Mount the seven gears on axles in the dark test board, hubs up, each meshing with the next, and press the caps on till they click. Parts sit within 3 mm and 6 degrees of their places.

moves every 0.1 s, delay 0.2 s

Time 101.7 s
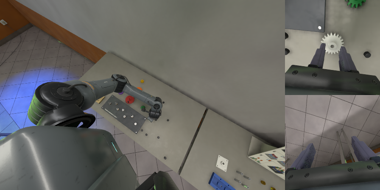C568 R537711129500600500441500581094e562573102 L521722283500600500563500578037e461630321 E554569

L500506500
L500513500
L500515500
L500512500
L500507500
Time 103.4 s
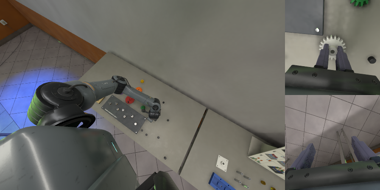C568 R537711129500600500441500581094e562573102 L521727283500600500562500578022e461631320 E554569

L483463494500494500500e494491513
L471469490500493500500e495485519
L461479486500493501500e495483521
L455490483499492501500e494484518
L453497482499492501500e488490513
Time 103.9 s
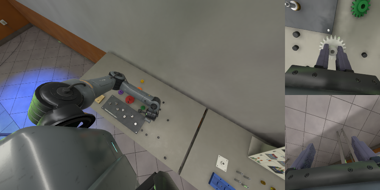C568 R537711129500600500441500581094e562573102 L511712279501600501553499584022e457625329 E554569

L455500483500493501500e482498506
L460502485500494500500e478503501
L471503489500496500500
L482503493499497500500
L492504497
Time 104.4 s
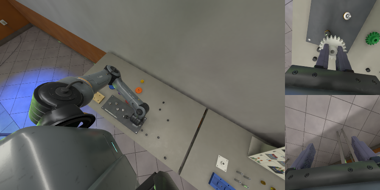C568 R537711129500600500441500581094e562573102 L486711270500600500541500591022e448624332 E554569

L497505500
L500504500
L501501500
hold
hold
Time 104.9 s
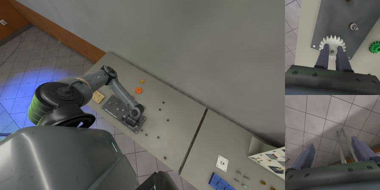C568 R537711129500600500441500581094e562573102 L484712269500600500540500592022e445624332 E554569

L500500500
L500501500
L500503501
L500504501
L500505500
L500505500
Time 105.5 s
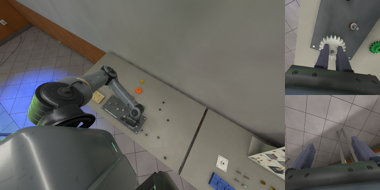C568 R537711129500600500441500581094e562573102 L484714269500600499540500592022e445624332 E554569

L500505500
L500506500
L500506500
L500505499
L500505500
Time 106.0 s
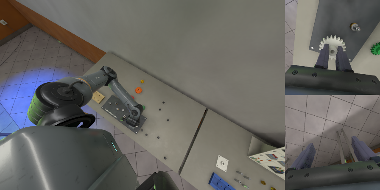C568 R537711129500600500441500581094e562573102 L484717269500600500540500592022e444625331 E554569

L500505500
L500505500
L500505500
L500506500
L500506500
